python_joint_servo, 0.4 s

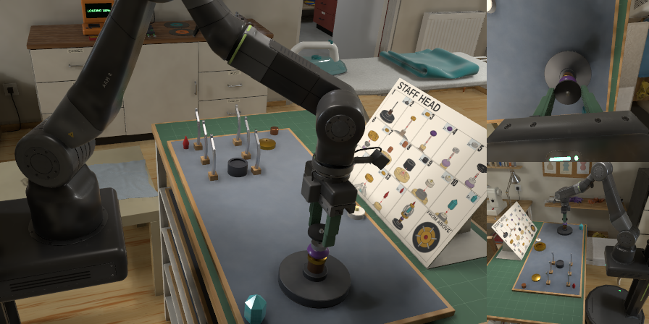R joints 26 40 76 0 64 -26, 515 -299 1003, 0 0 -100, 0 -100 0, 48. Torso joints 490. Base. Camera 146 -908 1539, 28 82 -50, 95 -30 4
arm.servo_j([0.460, 0.700, 1.329, -0.002, 1.116, -0.462])
arm.gripper.move(0.048)
torso.move(0.490)
base.move(0.000, 0.000, 0.000)

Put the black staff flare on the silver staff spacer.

arm.servo_j([0.461, 0.715, 1.344, -0.001, 1.084, -0.464])
arm.gripper.move(0.062)
